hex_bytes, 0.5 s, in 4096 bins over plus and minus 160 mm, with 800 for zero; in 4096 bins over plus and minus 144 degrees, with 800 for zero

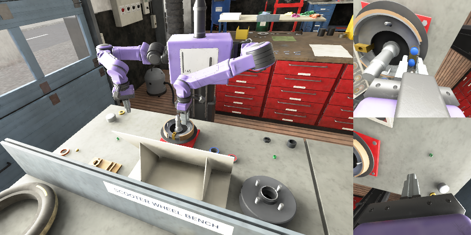R -277 499 777, 0 100 0, -99 0 -15, 0. L 8 589 778, 0 100 -1, 36 1 93, 26. Base. Camera 672, -4 59 81, 100 7 0

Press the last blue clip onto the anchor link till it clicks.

800800800800800800FFF7FC7F66D17FB802806BA2800800800
